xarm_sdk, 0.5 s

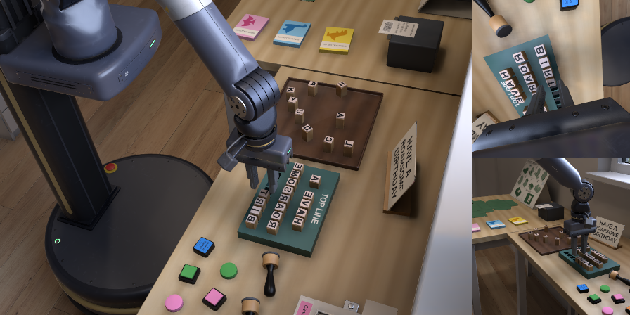R 560 -199 64, 1 1 -100, -100 1 -1, 28. Base. Camera 850 -839 869, -33 62 -72, 92 37 -10
arm.set_servo_cartesian([559.6, -198.6, 64.5, -179.3, 0.3, -90.7])
arm.set_gripper_position(215)
base.move(0.0, 0.0, 0.0)

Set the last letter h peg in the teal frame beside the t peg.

arm.set_servo_cartesian([574.7, -104.6, 76.9, -179.9, 0.2, -99.3])
base.move(-0.1, 0.0, 0.0)
